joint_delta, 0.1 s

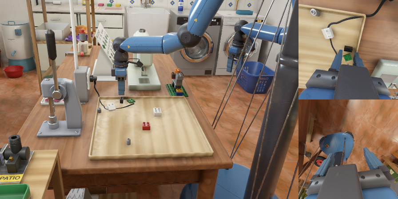R joints 2 -29 121 0 -91 -2, 253 -222 882, 0 0 -100, 0 -100 0, 94. L joints 23 16 66 0 -82 26, 490 388 827, -1 0 -100, 76 -65 0, 36. Torso joints 805. Base. Camera -458 1115 1353, 65 -63 -43, -68 -73 4

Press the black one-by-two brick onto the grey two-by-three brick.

R499501500500500501500 L500499500499501500500 B500500500
